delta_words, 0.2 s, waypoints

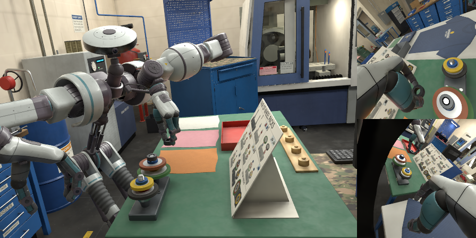R -328 320 581, -1 100 -1, 80 1 60, 58, tips 21 18 154, 30 97 155, 6 97 155. L -73 349 978, 0 100 1, -57 -1 82, 19, tips 22 -29 153, 23 -82 155, 9 -56 79. Base. Camera 546, -3 28 96, 99 11 0

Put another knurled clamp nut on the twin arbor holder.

R right 0 tipaway 0 open 1t500500500i500500500m500500500 L left 24 near 37 cw 1 close 15t501489498i502511497m500500500 B500500500
